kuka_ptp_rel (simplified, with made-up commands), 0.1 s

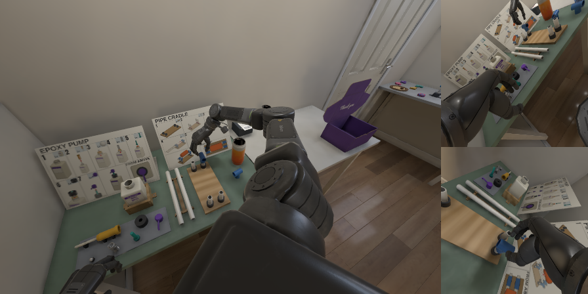R joints 44 75 -57 64 124 -65 -84, 415 -525 142, 1 1 -100, 56 83 1, 35, tips 15 22 124, 23 71 126, 6 72 126, -10 40 66, -22 39 60. L joints 8 22 -31 126 39 -73 -15, 328 24 139, 9 -15 -99, -49 85 -17, 35, tips 15 -22 124, 24 -72 126, 6 -72 125, -10 -40 66, -21 -39 59. Torso joints 387. Base. Head -59 42. Camera 33 -75 705, 38 -63 -67, -86 -51 0

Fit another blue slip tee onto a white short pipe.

R: PTP_REL {A1 0.03, A2 0.45, A3 0.16, A4 0.62, A5 0.00, A6 -0.09, A7 0.39}
R: GRIP(35.0)
